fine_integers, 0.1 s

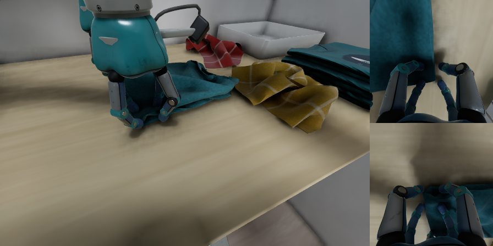R 481 89 838, 0 0 -100, -51 -86 0, 44, tips 0 -29 123, 29 0 123, 0 28 123, -29 0 123. L 337 26 826, 0 0 -100, -51 -86 0, 42, tips 0 28 123, 27 0 123, 0 -27 123, -27 0 123. Base. Head -8 45. Camera 158 -11 968, 70 -10 -71, -14 -99 0
48125,8891,83838,-30282,8361,-29,4351,0,-2875,12302,2871,0,12276,0,2816,12286,-2889,0,12325,33687,2610,82586,-30281,8269,-38,4172,0,2766,12296,2743,0,12295,0,-2746,12307,-2711,0,12298,0,0,0,-1408,7859

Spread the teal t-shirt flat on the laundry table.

48111,8906,83057,-30276,8369,-48,4371,0,-2884,12300,2881,0,12271,0,2831,12283,-2899,0,12320,33670,2616,81941,-30290,8274,-52,4235,0,2791,12303,2737,0,12311,0,-2781,12317,-2744,0,12308,0,0,1,-1411,7859
